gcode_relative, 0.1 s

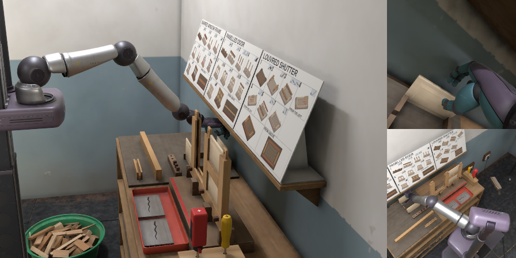R 824 95 895, 41 -2 -91, 91 -5 41, 36, tips 15 21 124, 23 72 125, 6 72 125, -10 40 66, -21 39 59. Camera 156 -1708 1653, 27 90 -35, 96 -28 3

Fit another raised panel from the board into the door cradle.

G91 G1 X1.8 Y-0.2 Z-1.7 A0.0 B1.3 C0.0 S28.9
M100 (thumb) -0.1 2.0 0.0
M100 (index) 0.0 -2.0 0.0
M100 (middle) 0.0 -2.0 0.0
